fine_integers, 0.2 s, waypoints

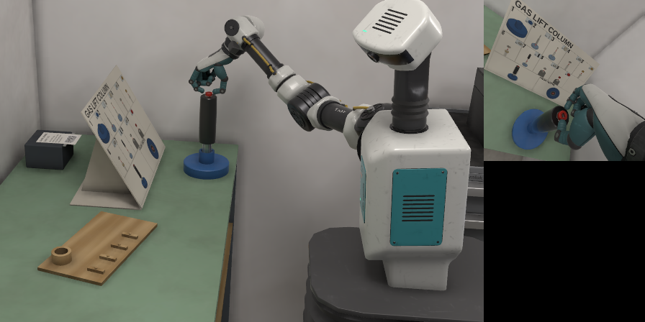R 456 -708 1036, 0 0 -100, 99 -15 0, 12, tips 17 27 107, 18 65 108, 7 43 71, -10 40 63, -21 40 57. Base. Camera 282 1217 1692, 3 -91 -41, -100 -6 5
45646,-70802,103557,-23766,-20529,-9,1237,1730,2662,10672,1753,6490,10792,671,4308,7136,-987,4045,6318,-2115,3952,5717,0,0,0

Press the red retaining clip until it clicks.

45586,-70873,103577,-23768,-20526,-7,1200,1731,2790,10647,1706,6625,10791,671,4306,7380,-986,4046,6563,-2100,3956,5816,1,-1,-1
